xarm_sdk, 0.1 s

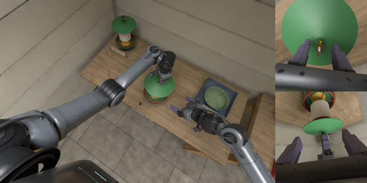R 496 -66 343, 35 62 -70, -87 50 0, 94. L 596 103 290, 0 0 -100, 65 76 0, 52. Base. Camera 207 30 1016, 31 19 -93, 54 -84 0
right.set_servo_cartesian([496.3, -65.8, 343.1, 179.6, 45.2, -120.4])
right.set_gripper_position(850)
left.set_servo_cartesian([596.1, 103.0, 290.0, 180.0, 0.0, 139.2])
left.set_gripper_position(468)
base.move(0.0, 0.0, 0.0)

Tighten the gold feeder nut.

right.set_servo_cartesian([496.6, -65.6, 343.0, 179.6, 45.2, -120.4])
left.set_servo_cartesian([591.1, 116.4, 294.0, 180.0, 0.0, 141.2])
base.move(-0.1, 0.1, 0.0)
